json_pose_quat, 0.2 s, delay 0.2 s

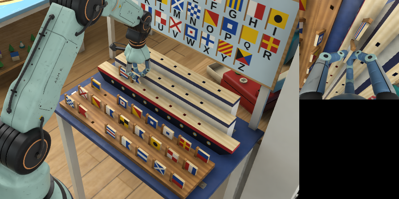R 518 125 872, 4 5 -100, 100 -1 4, 3, tips 0 -13 145, 5 6 143, -5 6 143. Base. Camera -236 -592 1733, 55 47 -69, 67 -74 2
{"arm": {"position": [0.518, 0.125, 0.872], "rotation": [0.006, -0.709, -0.705, -0.032], "gripper": 0.003, "thumb": [0.000, -0.013, 0.145], "index": [0.005, 0.006, 0.143], "middle": [-0.005, 0.006, 0.143]}, "base": [0.000, 0.000, 0.000]}

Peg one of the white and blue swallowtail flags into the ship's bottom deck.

{"arm": {"position": [0.519, 0.126, 0.862], "rotation": [0.006, -0.709, -0.705, -0.033], "gripper": 0.006, "thumb": [0.000, 0.006, 0.135], "index": [-0.012, -0.007, 0.129], "middle": [0.011, -0.007, 0.130]}}
